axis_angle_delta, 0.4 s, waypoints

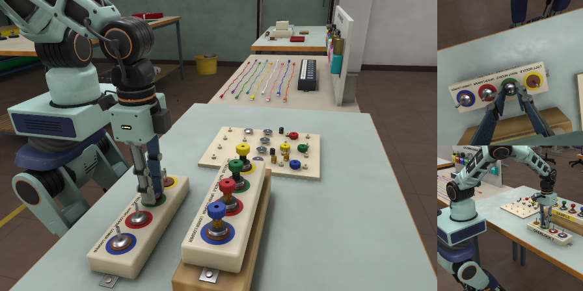R 385 -265 924, 0 0 -100, 0 100 0, 27. Base. Camera 661 -720 1277, -26 85 -46, 96 27 -3

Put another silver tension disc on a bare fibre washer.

position: 0.0 0.0 -0.2; gripper: 2.3
base: 0.0 0.0 0.0
